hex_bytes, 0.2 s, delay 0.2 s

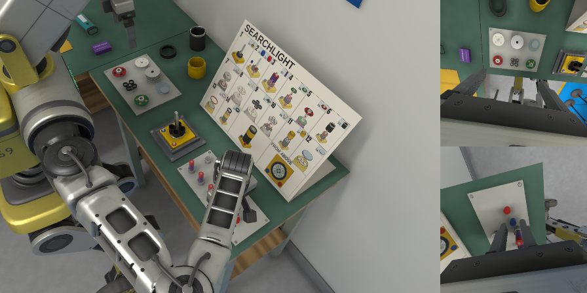R 71 819 368, 0 100 0, -80 0 -60, 27. L -231 643 819, 0 100 0, 50 0 -87, 110. Base. Camera 860, 5 83 56, 100 -6 0

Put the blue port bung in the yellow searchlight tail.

8007FB834800800800C09800800800800800800000800800800
